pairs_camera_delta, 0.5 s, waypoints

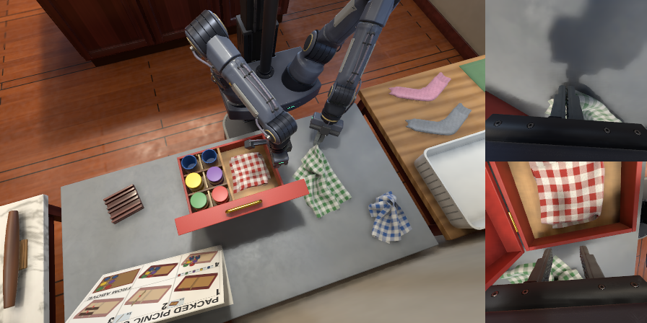R 113 -9 863, 5 36 93, -20 -91 37, 43. L 298 -75 981, -15 67 73, 94 32 -11, 2. Base. Camera 1730, -2 -38 -93

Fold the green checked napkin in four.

R: position x=+58 y=+24 z=+32 rotation rx=-0.6 ry=+0.7 rz=+5.6 | L: position x=+0 y=+0 z=+0 rotation rx=+0.0 ry=+0.0 rz=+0.1 grip=-2 | base forward=+0 left=+0 turn_left=+0.0
